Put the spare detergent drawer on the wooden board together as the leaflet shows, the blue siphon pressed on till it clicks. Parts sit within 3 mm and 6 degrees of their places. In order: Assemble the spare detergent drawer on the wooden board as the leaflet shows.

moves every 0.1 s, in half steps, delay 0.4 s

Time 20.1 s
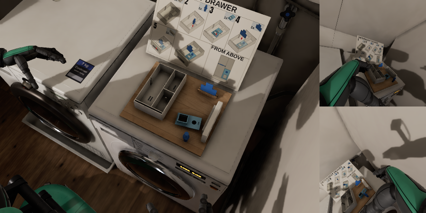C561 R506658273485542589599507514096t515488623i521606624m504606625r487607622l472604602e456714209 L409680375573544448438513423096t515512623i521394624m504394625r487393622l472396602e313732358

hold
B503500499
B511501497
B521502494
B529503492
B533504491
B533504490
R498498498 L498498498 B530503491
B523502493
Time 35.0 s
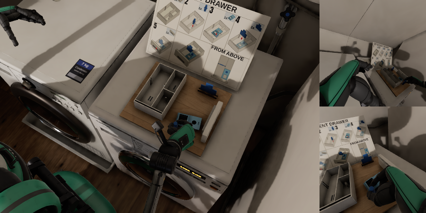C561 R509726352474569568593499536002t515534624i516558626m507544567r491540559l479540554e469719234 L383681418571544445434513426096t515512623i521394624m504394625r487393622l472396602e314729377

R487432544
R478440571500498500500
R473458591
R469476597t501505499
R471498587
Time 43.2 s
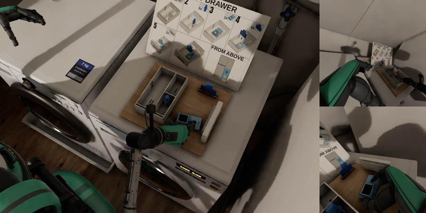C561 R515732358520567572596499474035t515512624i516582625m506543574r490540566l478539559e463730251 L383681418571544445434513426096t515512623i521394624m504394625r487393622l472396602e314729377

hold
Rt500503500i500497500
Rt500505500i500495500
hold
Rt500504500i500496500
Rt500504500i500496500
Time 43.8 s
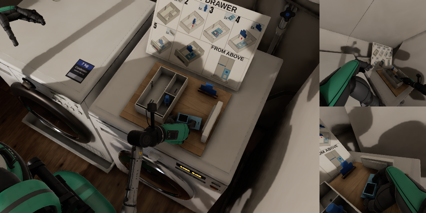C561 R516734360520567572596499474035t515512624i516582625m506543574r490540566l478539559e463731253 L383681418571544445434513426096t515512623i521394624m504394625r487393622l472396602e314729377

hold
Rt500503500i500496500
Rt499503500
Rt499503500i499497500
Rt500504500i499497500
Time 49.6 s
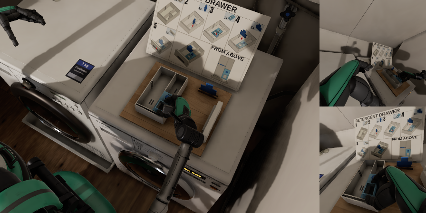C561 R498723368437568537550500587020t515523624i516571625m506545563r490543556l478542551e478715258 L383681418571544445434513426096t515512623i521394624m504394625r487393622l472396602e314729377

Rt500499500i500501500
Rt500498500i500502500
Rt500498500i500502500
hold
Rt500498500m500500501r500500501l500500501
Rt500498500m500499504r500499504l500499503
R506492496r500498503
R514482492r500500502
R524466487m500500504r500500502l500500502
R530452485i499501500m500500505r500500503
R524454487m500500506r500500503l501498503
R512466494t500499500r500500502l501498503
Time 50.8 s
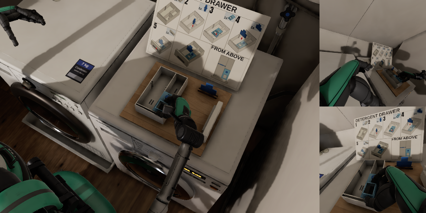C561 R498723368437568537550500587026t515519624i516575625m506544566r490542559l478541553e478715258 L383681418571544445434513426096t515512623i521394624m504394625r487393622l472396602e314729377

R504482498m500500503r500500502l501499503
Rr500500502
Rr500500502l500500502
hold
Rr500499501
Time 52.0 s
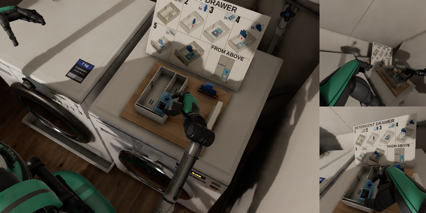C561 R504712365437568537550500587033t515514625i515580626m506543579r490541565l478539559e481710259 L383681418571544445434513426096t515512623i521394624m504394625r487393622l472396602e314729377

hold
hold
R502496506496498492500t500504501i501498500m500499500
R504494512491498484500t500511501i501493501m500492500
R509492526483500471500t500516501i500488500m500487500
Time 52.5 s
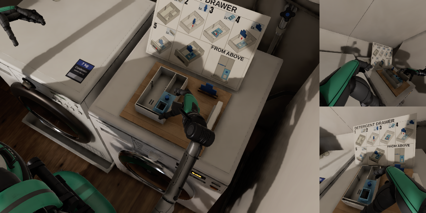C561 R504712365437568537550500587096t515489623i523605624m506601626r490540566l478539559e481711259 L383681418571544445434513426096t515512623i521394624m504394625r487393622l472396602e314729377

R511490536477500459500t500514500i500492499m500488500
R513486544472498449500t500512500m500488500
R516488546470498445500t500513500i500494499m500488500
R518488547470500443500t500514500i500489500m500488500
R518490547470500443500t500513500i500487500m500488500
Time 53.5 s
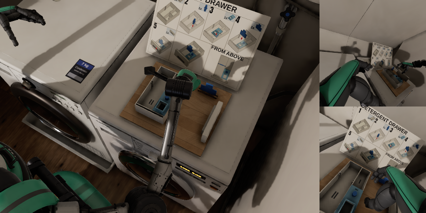C561 R512710379489599506548500587047t515519624i523582625m506579625r490540566l478539559e486696279 L383681418571544445434513426096t515512623i521394624m504394625r487393622l472396602e314729377

R526502549470498443500t501504499i500499499e468470567
R525506543474498449500t500501500i500498500e468476557
R525510533481498461500t500502500i500499500m500498500
R523512519489500476500t501508499i500496500m500496499r500501498l501501498
R518512509496500488500t500501500i500499500m500499500r500501500l501500500
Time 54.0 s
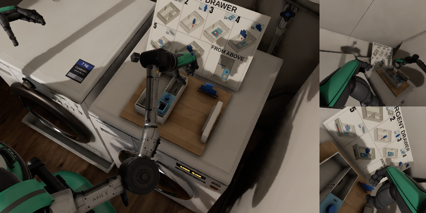C561 R519709391540589478548500588028t515525624i523568625m506568625r490540566l478539559e481687298 L383681418571544445434513426096t515512623i521394624m504394625r487393622l472396602e314729377

R510508502t500498500m500501500r500500501
R502504500500498498500
Ri500501500
hold
R502502498
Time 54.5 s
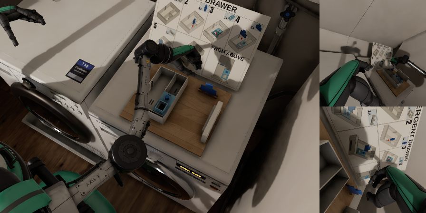C561 R527710398564568465548500588018t516532624i523564625m506564625r490541565l479539558e474683309 L383681418571544445434513426096t515512623i521394624m504394625r487393622l472396602e314729377

R506508496
R512518494500500502500
R520530489500502502500
R528540485500502502500
R533542481
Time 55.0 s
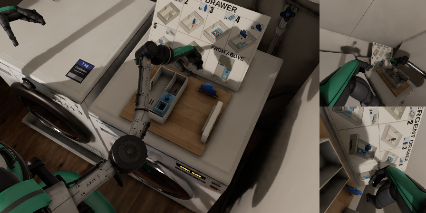C561 R527711398565568466547499588024t515527624i523566625m506566625r490540566l479539559e474683309 L383681418571544445434513426096t515512623i521394624m504394625r487393622l472396602e314729377

R533538481500500502500
R529532483
R522524487
R516516491
R510510494
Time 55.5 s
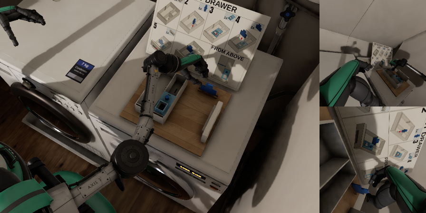C561 R534720394564569465548500588024t515527624i523566625m506566625r490540566l479539559e475687307 L383681418571544445434513426096t515512623i521394624m504394625r487393622l472396602e314729377

hold
hold
hold
Rt500504500i500496500m500496500
hold
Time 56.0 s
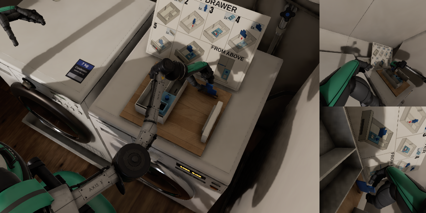C561 R539725392563569465548500588024t515527624i523566625m506566625r490540566l479539559e476689305 L383681418571544445434513426096t515512623i521394624m504394625r487393622l472396602e314729377

Rt500504500i500496500m500495500
Rt500504500i500496500m500495500
Ri500496500m500495500
Rt500503500i500496500m500495500
Rt500503500i500495500m500495500
Rt500504500i500496500m500495500
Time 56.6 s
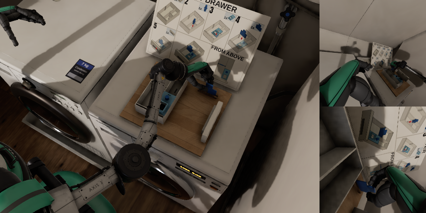C561 R539725392564569465548500588016t515531624i523562625m506561625r490540566l479539559e476689305 L383681418571544445434513426096t515512623i521394624m504394625r487393622l472396602e314729377

Ri500495500m500495500
Rt499500500i500495500m500496500
Rt500501500i500499500m500499500
Rt501509497i499498498m500497498r500500498l500500499
Rt501516495i499496498m499495497r500500497l500500498
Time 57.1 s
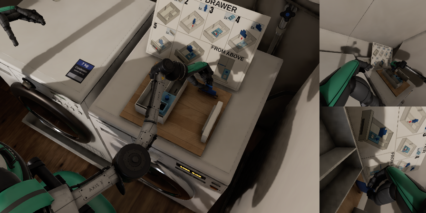C561 R539725392564569465548500588005t515535624i524556625m506554625r490540566l479539559e476689305 L383681418571544445434513426096t515512623i521394624m504394625r487393622l472396602e314729377

Rt502519493i498493497m499493496l501500497
Rt501517494r500500497
Ri498492497m499491496r500500497l501500497
Rr500500497
Rr500500497l500500498
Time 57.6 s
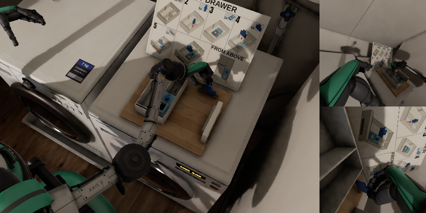C561 R539725392564569465548500588002t516536624i524554625m507553625r490540565l479539558e476689305 L383681418571544445434513426096t515512623i521394624m504394625r487393622l472396602e314729377

Rr500500497l500500498
R500494500
R500482500r500501497l500501498
R494464500
R484444501
R462436501502500504500m500492495r499501499l500501499
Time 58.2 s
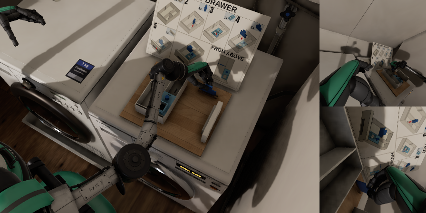C561 R539725392564569465548500588001t515537624i523554625m505552626r491540560l479539554e476689305 L383681418571544445434513426096t515512623i521394624m504394625r487393622l472396602e314729377

R432436502504500506500e512478492
R410446503504502508500
R396458505504502510500r500502499l500501499
R390470508504502510500
R388482508502502508500
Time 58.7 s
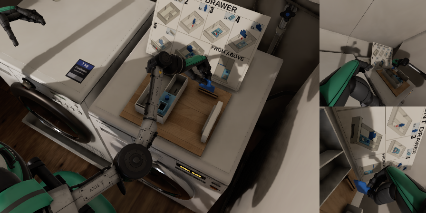C561 R535715392563570466548500588001t515537624i523554625m505552626r491541557l479540552e477686304 L383681418571544445434513426096t515512623i521394624m504394625r487393622l472396602e314729377

R396496505502500508500
R412510505502500508500
R438520504
R466524503500502502500
R486518500
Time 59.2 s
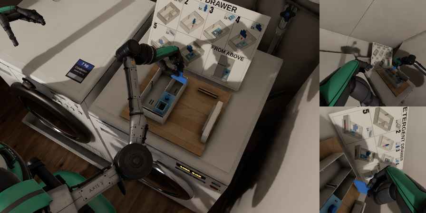C561 R508705393558575469548499588001t515537624i523554625m506552625r490543556l478542550e477685305 L383681418571544445434513426096t515512623i521394624m504394625r487393622l472396602e314729377

R496508498500500502500
hold
R500500500
hold
R500502500500496502500
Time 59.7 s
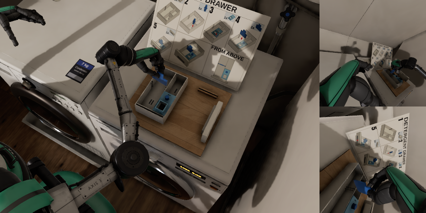C561 R494709394555578470549499587001t515537624i523554625m506552625r490543556l478542550e475688307 L383681418571544445434513426096t515512623i521394624m504394625r487393622l472396602e314729377

R498506500498488504500
R498508500498482506500e513500484
R498508502498484504500
R502508500500492502500
R500510500
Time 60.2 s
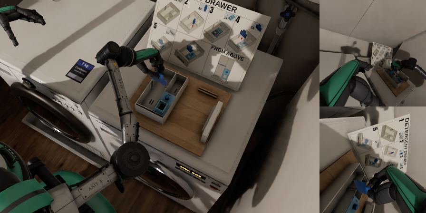C561 R493709394555579471546501589001t515537624i523554625m506552625r490543556l478542550e475688306 L383681418571544445434513426096t515512623i521394624m504394625r487393622l472396602e314729377

R500508500
R502506498
R506502496
R504502496498500498500
R498506500496500492500
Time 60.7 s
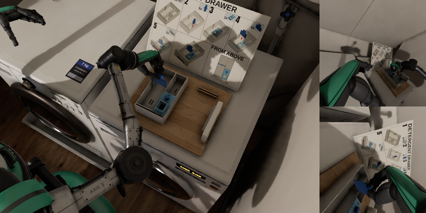C561 R493712395555580475538502592001t515537624i523554625m506552625r490543556l478542550e477689303 L383681418571544445434513426096t515512623i521394624m504394625r487393622l472396602e314729377

R492508504494500488500
R490510506492500486500
R492508504492500486500
R494510502494500490500
R496510500
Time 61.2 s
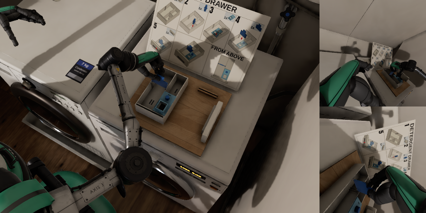C561 R494714394558577474538503592001t515537624i523554625m506552625r490543556l478542550e477690303 L383681418571544445434513426096t515512623i521394624m504394625r487393622l472396602e314729377

R498512500
R500510500
R500510500
R500512498
R500512498
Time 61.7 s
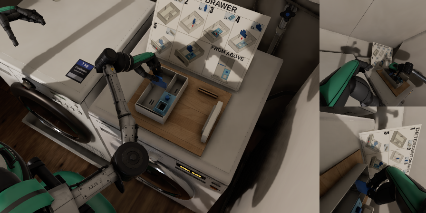C561 R492716395564571470539505592001t515537624i523554625m506552625r490543556l478542550e475690306 L383681418571544445434513426096t515512623i521394624m504394625r487393622l472396602e314729377

R500512500
R500510500
R500510500t500516494i498491496m500492496
R500510500
R500512500
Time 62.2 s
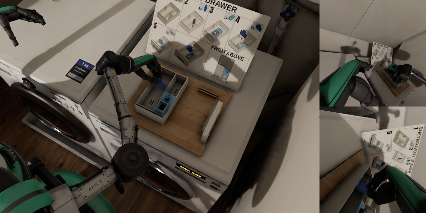C561 R492719395564571470539504592001t515537624i523554625m506552625r490543556l478542550e474691306 L383681418571544445434513426096t515512623i521394624m504394625r487393622l472396602e314729377

R498512498
R498512498
R500510500
R500508500
R500504498
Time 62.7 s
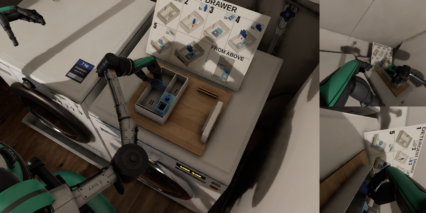C561 R492722395564571470539505592001t515537624i523554625m506552625r490543556l478542550e474693306 L383681418571544445434513426096t515512623i521394624m504394625r487393622l472396602e314729377

hold
hold
R502502500t500514495i499492497m499493496
Rt500506498i500496499m500497499
Rt500499500i500501500m500501500
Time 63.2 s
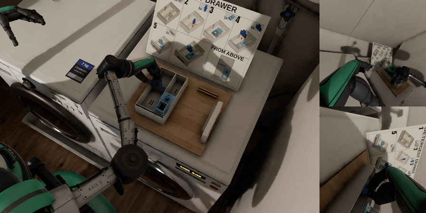C561 R492724395564571470539504592001t515537624i523554625m506552625r490543556l478542550e474694306 L383681418571544445434513426096t515512623i521394624m504394625r487393622l472396602e314729377

hold
Rt500499500i499502500m500502500
Rt500498500i500502500m500502500
Rt500496500i500504500m500504500
Rt500494500i500506500m500509500r500498504l501498502
Rt500496500i500506500r500499504l500498505
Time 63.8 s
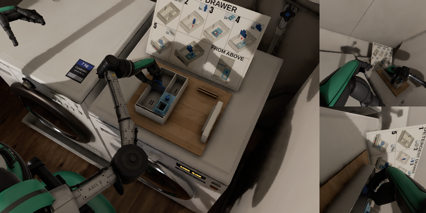C561 R492724395564571470539504592004t515536624i523555625m506554625r490543556l478542550e474694306 L383681418571544445434513426096t515512623i521394624m504394625r487393622l472396602e314729377

Ri501504500m500505500r500498507l500499504
Rl500499506
R494494502r500500504
R486486506r500500502l501499504
R478468511r500500502
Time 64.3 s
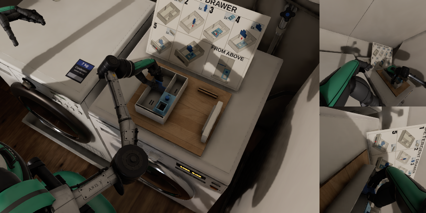C561 R492725395564571470539505592017t514530624i523561625m507562625r490541559l479540553e474694306 L383681418571544445434513426096t515512623i521394624m504394625r487393622l472396602e314729377

R472454515
R474452513r500499501e491474520
R486462508e496476512
R494478502r500500501
hold
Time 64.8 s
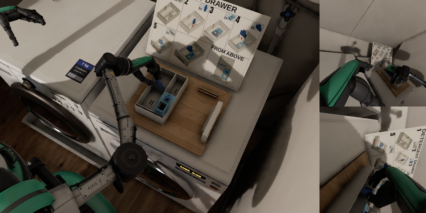C561 R490721397564571470539505592019t515530624i524563625m507563625r490541565l479539559e473693307 L383681418571544445434513426096t515512623i521394624m504394625r487393622l472396602e314729377

hold
hold
Ri500501500
Rt500494502i499509502m499495497
Rt500480503i498523503m498483482
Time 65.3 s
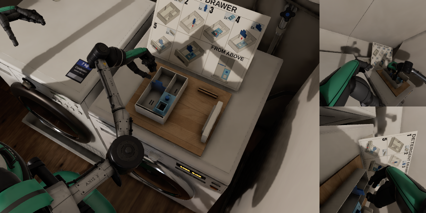C561 R486713398564571470538505592019t515530624i524563625m507563625r490540566l479539559e471688311 L383681418571544445434513426096t515512623i521394624m504394625r487393622l472396602e314729377

Rt501467500i495534500m499482465
Rt501465497i496532497m502486459
Ri494520496m502496471
Ri495509497
Rm500500494
Rm500501496
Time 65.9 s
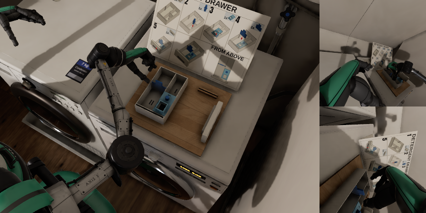C561 R486713398564571470538505592047t515506626i521591628m506545599r490540566l479539559e471688311 L383681418571544445434513426096t515512623i521394624m504394625r487393622l472396602e314729377

R502498498500498500500t500507501i500496501
R508498490502492500500t500513501i500491501
R515498477502484500500t500515501i500488501
R527496461502472502500t500512500i500491500
R538492447500460506500t500512500i500490500
R548492434500452506500t499513500i500489500
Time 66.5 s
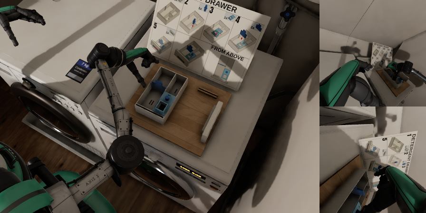C561 R486713398564571470538505592069t515490624i515603624m506544575r490540566l479539559e472688310 L383681418571544445434513426096t515512623i521394624m504394625r487393622l472396602e314729377

R552492428502448506500t500506500i500490500
R554492428502448508500t500504500i500492500
R554490432500448508500t500502500
R552492436500450506500e514474385
R548492440500454506500i500497500
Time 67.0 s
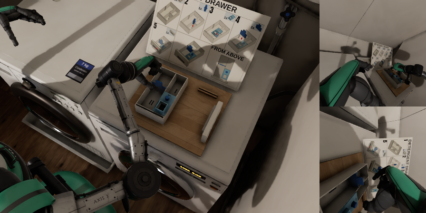C561 R494712388568573491509504599039t515511625i515586626m507544575r490540566l479539559e484691289 L383681418571544445434513426096t515512623i521394624m504394625r487393622l472396602e314729377

R546492444500458506500t500499500i500499500
R546494448500460506500t500501500
R546496450498462506500
R546496450498464506500
R546496450498464506500
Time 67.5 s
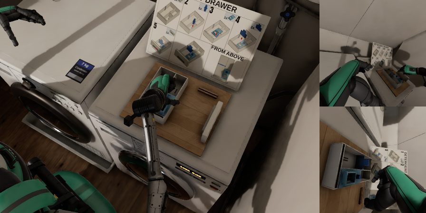C561 R508710372562576522463503593030t515515625i515577626m507544575r490540566l479539559e490687257 L383681418571544445434513426096t515512623i521394624m504394625r487393622l472396602e314729377

R546496450498462504500
R550498448498460504500
R552500448498460504500
R551502454496464504500
R543506465496472504500
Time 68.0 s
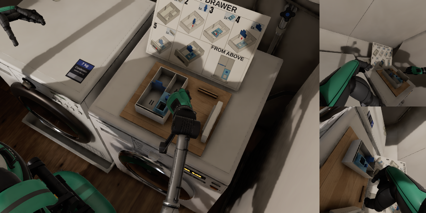C561 R519709359547578541433501574029t515516625i515577626m507544575r490540566l479539559e489684245 L383681418571544445434513426096t515512623i521394624m504394625r487393622l472396602e314729377

R531510479498484502500
R520512489498494500500
R508506496498498500500
hold
hold
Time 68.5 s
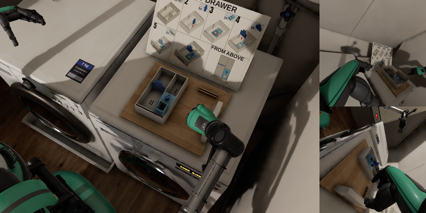C561 R531709347529580553412500548029t515516625i515577626m507544575r490540566l479539559e490685249 L383681418571544445434513426096t515512623i521394624m504394625r487393622l472396602e314729377

R502506506
R508516512
R513528520498500498500
R515536528e501504532
R515540530498502498500
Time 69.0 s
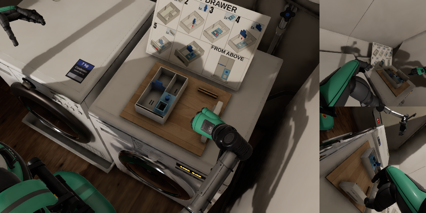C561 R534711345527580553411500545029t515516625i515577626m507544575r490540566l479539559e490686251 L383681418571544445434513426096t515512623i521394624m504394625r487393622l472396602e314729377

R515538528
R513534522
R511526518
R506518512
R502510506
